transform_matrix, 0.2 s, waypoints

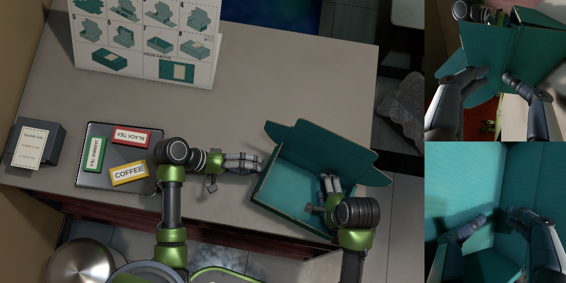R 499 -62 33, 62 33 -72, 72 13 68, 33, tips 0 -24 145, 12 26 146, -12 26 146. L 478 124 92, 23 -97 9, -2 -9 -100, 23, tips 0 21 143, 12 -19 145, -12 -19 145. Base. Camera 134 137 1365, 28 9 -96, 33 -94 0
right matrix: -0.319 0.721 0.615 0.499 0.935 0.131 0.331 -0.062 0.158 0.680 -0.716 0.033; gripper: 0.033; thumb: 0.000 -0.024 0.145; index: 0.012 0.026 0.146; middle: -0.012 0.026 0.146
left matrix: -0.974 -0.025 0.226 0.478 -0.223 -0.094 -0.970 0.124 0.045 -0.995 0.086 0.092; gripper: 0.023; thumb: 0.000 0.021 0.143; index: 0.012 -0.019 0.145; middle: -0.012 -0.019 0.145
base: 0.000 0.000 0.000

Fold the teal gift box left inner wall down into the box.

right matrix: -0.315 0.733 0.603 0.498 0.935 0.130 0.329 -0.062 0.163 0.668 -0.726 0.023; gripper: 0.073; thumb: 0.000 -0.059 0.146; middle: -0.012 0.036 0.148
left matrix: -0.973 0.003 0.230 0.476 -0.228 0.117 -0.967 0.116 -0.030 -0.993 -0.113 0.079; gripper: 0.038; thumb: 0.000 0.031 0.147; index: 0.012 -0.027 0.147; middle: -0.012 -0.027 0.147
